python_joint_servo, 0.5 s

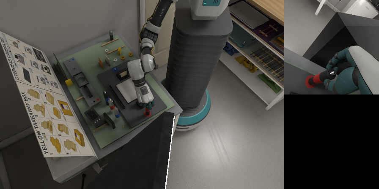R joints 16 25 99 41 -81 -23, 503 -309 949, -1 0 -100, 87 50 0, 19, tips 14 30 124, 23 64 125, 6 63 124, -10 40 61, -21 40 55. Torso joints 448. Base. Camera 1063 -298 1948, -52 -4 -85, -6 100 -1
arm.servo_j([0.282, 0.428, 1.734, 0.718, -1.414, -0.408])
arm.gripper.move(0.019)
arm.move_thumb(0.014, 0.030, 0.124)
arm.move_index(0.023, 0.064, 0.125)
arm.move_middle(0.006, 0.063, 0.124)
arm.move_ring(-0.010, 0.040, 0.061)
arm.move_little(-0.021, 0.040, 0.055)
torso.move(0.448)
base.move(0.000, 0.000, 0.000)

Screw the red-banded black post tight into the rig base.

arm.servo_j([0.267, 0.079, 1.733, -0.236, -1.432, 0.493])
arm.gripper.move(0.003)
arm.move_thumb(0.018, 0.042, 0.121)
arm.move_index(0.022, 0.057, 0.123)
arm.move_middle(0.006, 0.058, 0.123)
arm.move_ring(-0.010, 0.040, 0.058)
arm.move_little(-0.021, 0.041, 0.052)
